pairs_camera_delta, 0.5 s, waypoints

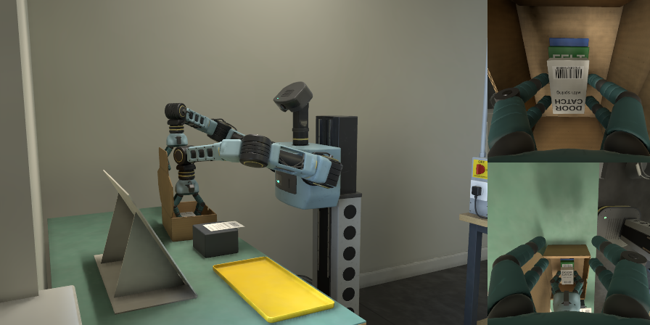R -268 14 1786, 2 99 13, 95 -6 32, 62, tips 19 -39 131, 19 39 131, -19 39 131, -19 -39 131. L -204 191 1602, 1 99 13, -95 6 -32, 49, tips 19 32 131, 19 -33 131, -19 -33 131, -19 33 131. Base. Camera 456, -1 -99 -13

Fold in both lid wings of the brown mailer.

R: position x=-10 y=-20 z=-33 rotation rx=-5.8 ry=+0.4 rz=+2.2 grip=-1 thumb thumb_x=+0 thumb_y=+0 thumb_z=+0 index index_x=+0 index_y=+0 index_z=+0 middle middle_x=+0 middle_y=+0 middle_z=+0 ring ring_x=+0 ring_y=-1 ring_z=+0 | L: position x=+34 y=-124 z=-95 rotation rx=+4.2 ry=-1.5 rz=+6.6 grip=+14 thumb thumb_x=+0 thumb_y=+8 thumb_z=+0 index index_x=+0 index_y=-6 index_z=+0 middle middle_x=+0 middle_y=-7 middle_z=+0 ring ring_x=+0 ring_y=+7 ring_z=+0 | base forward=+0 left=+0 turn_left=+0.0
